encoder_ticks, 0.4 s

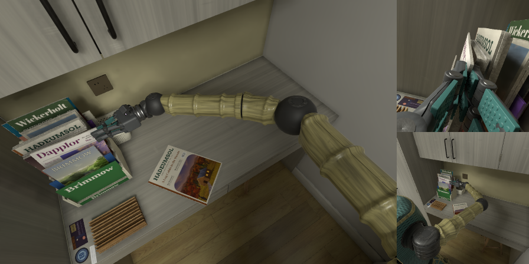R joints 78 16 88 64 -2 -46 80, 891 231 306, -7 100 -4, 100 7 -3, 3. Torso joints 722. Base. Camera 340 66 909, 52 -20 -83, -46 -89 -7
2936,2230,3049,2776,2030,1530,2963,3,722,0,0,2048

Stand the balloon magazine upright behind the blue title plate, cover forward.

2936,2231,3049,2777,2030,1531,2963,16,722,0,0,2048
